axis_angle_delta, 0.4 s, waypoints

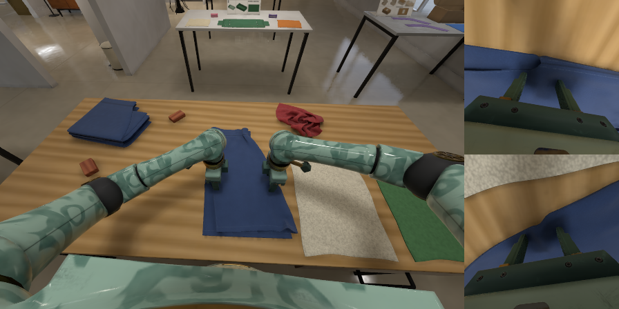R 434 -114 856, 0 0 -100, -100 -6 0, 58. L 424 89 856, 0 -1 -100, 100 5 0, 59. Base. Camera 121 6 1421, 60 5 -80, 8 -100 0

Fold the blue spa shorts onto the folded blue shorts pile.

right position: 0.0 -0.1 -0.3; rotation: -1.00 -0.07 -0.01 0.5; gripper: 4.9
left position: 0.0 0.1 -0.3; rotation: -0.17 0.83 -0.53 0.3; gripper: 4.8
base: 0.0 0.0 0.0
